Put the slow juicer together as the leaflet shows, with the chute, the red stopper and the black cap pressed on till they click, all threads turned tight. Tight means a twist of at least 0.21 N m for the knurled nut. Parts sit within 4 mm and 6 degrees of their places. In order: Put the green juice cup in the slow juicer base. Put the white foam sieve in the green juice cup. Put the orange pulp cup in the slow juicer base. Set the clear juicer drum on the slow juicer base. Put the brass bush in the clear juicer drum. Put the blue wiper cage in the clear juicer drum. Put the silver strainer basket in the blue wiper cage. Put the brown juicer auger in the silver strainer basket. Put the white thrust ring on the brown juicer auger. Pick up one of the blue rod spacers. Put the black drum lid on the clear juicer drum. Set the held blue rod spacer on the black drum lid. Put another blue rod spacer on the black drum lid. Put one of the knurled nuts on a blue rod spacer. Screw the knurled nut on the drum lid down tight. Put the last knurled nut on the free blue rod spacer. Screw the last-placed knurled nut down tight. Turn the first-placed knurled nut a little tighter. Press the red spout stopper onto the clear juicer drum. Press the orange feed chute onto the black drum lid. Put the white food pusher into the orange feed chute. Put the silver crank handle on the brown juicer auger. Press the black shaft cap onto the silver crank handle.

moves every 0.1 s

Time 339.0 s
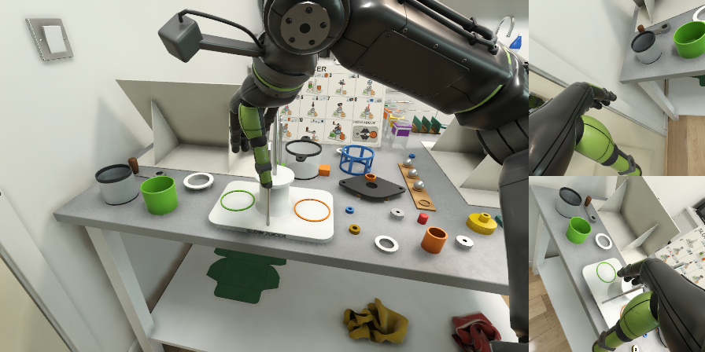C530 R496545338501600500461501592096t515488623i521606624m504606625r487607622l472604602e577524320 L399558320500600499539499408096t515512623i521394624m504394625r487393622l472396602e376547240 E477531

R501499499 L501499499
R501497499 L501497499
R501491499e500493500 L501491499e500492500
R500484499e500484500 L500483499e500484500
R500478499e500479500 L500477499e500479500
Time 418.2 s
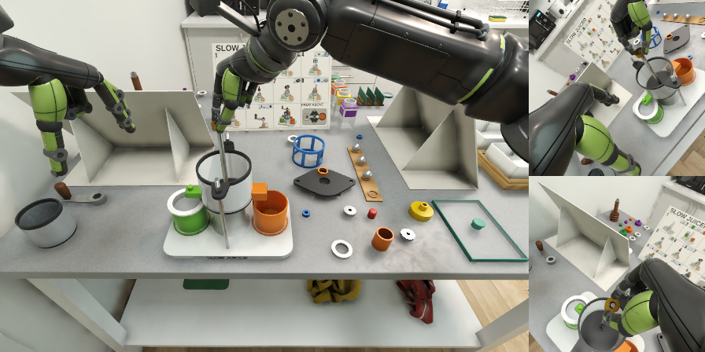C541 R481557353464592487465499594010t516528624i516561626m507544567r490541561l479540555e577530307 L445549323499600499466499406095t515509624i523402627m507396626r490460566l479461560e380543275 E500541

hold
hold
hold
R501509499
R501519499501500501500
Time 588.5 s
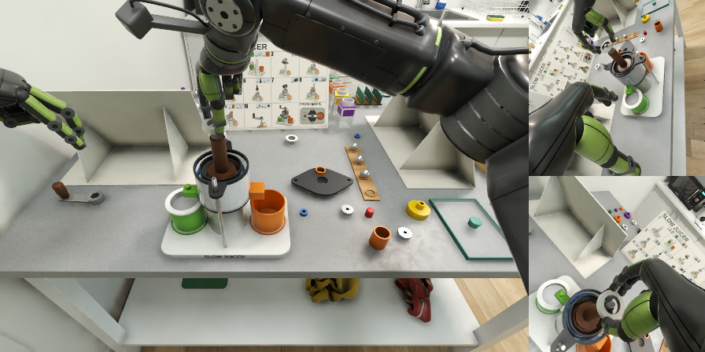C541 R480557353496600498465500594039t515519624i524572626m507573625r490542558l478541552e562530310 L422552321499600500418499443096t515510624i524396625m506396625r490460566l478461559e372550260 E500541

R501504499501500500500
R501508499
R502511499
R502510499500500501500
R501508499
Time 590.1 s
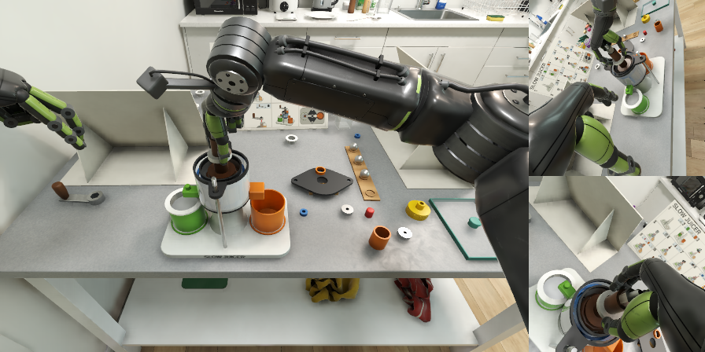C541 R480574352497600499464500593039t515519624i524572626m507573625r490542558l478541552e565539312 L422552321499600500418499443096t515510624i524396625m506396625r490460566l478461559e372550260 E500541

R501509499
R501503499
hold
hold
Rt500505499i499497499m500498499
Rt500502500i500499500m500499500
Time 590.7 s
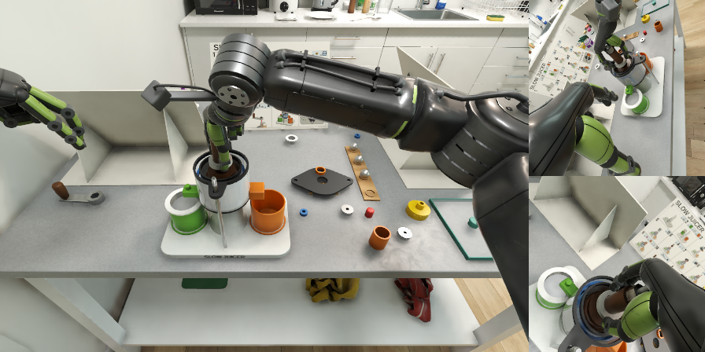C541 R480577352497600499465500593039t515518624i524572625m507573625r490542558l478541552e565541313 L422552321499600500418499443096t515510624i524396625m506396625r490460566l478461559e372550260 E500541

Rt500499500i500501500m500501500
Rt500497500i500504500m500503500
Rt500495500i500505500m500505500
Rt500490500i500511500m500510500r500500502l500499503
Rt500494500l500499504
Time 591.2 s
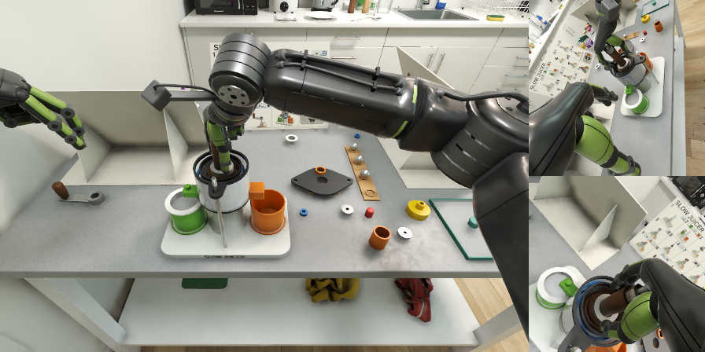C541 R480577353497600499465500594051t515512624i524579626m507579625r490542558l478541553e565541312 L422552321499600500418499443096t515510624i524396625m506396625r490460566l478461559e372550260 E500541

Rr500499506l500499503
hold
Rr500499505l500500502
R501497499r500500502
R501485499r500500502e499490498
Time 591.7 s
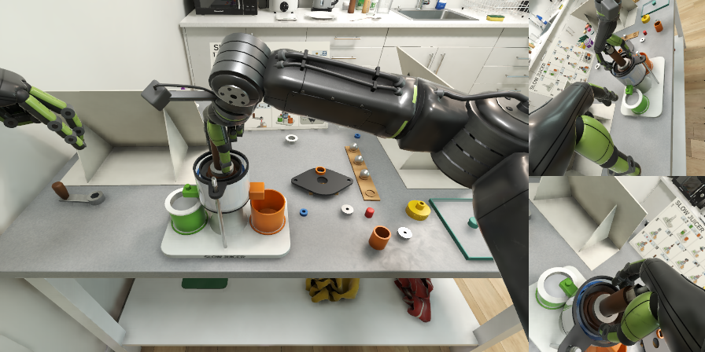C541 R480577353497600499465500594060t514509624i524584626m507584625r490540565l478540557e565541312 L422552321499600500418499443096t515510624i524396625m506396625r490460566l478461559e372550260 E500541

R501472498l501500502
R503459497
R507454496
R519458492
R533468488500500499500
